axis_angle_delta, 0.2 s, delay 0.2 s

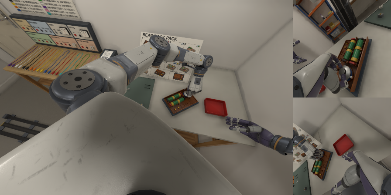R 488 -140 146, -35 84 -41, 80 4 -61, 96, tips 15 -12 123, 21 106 124, 4 106 125, -13 107 122, -28 104 102. L 558 122 46, 0 0 -100, 83 55 0, 11, tips 18 -28 107, 18 -64 108, 7 -45 64, -10 -43 57, -22 -41 52. Base. Head 47 60. Camera 95 49 632, 33 36 -87, 74 -68 0

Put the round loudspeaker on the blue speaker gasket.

right thumb: 0.0 0.0 0.0; index: 0.0 0.0 0.0; ring: 0.0 0.0 0.0; little: 0.0 0.0 0.0
left position: 0.2 0.1 -0.3; rotation: 0.37 -0.93 0.00 2.6; gripper: 0.0; thumb: 0.0 -0.3 -0.2; index: 0.1 0.5 -0.2; middle: 0.0 0.0 -0.1; ring: 0.0 0.0 0.0; little: 0.0 0.0 0.0
base: 0.0 0.0 0.0
